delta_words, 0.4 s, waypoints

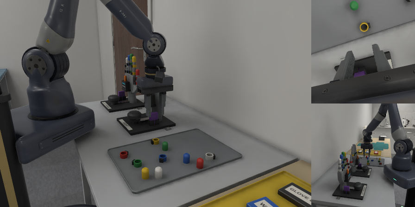R -2 256 711, 0 100 1, -90 0 -43, 38. Base. Camera 362, 0 30 95, 100 0 0

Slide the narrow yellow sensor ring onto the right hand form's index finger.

R down 60 near 30 cw 1 B500500500
